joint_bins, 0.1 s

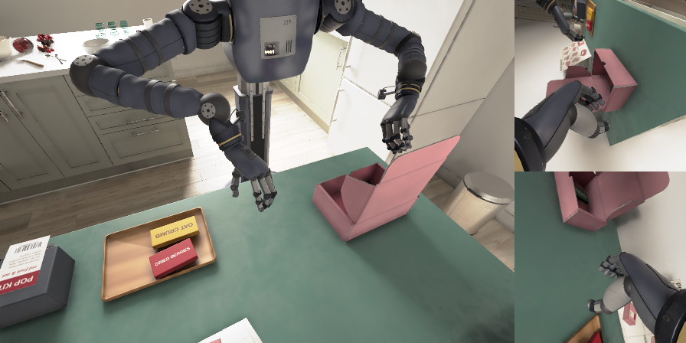R joints 66 68 -79 121 48 -51 14, 515 -248 960, 25 -23 -94, 71 70 2, 63, tips 15 7 124, 21 86 125, 4 85 125, -13 86 122, -27 89 109. L joints 33 66 -44 123 61 -39 -50, 521 212 987, 70 6 -71, -9 100 0, 33, tips 15 -23 125, 21 -71 125, 4 -71 125, -12 -72 121, -28 -73 109. Torso joints 735. Base. Camera 877 -373 1419, -67 26 -70, 37 93 0

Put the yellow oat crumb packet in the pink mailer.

123 135 130 129 121 127 141 168 128 128 128 128 128 128 128 128 128 128 128 128 128 128 128 128 128 128 128 128 128 128 89 128 128 128 128 128 128 128 128 128 128 128 128 128 128 128 128 128 128 128
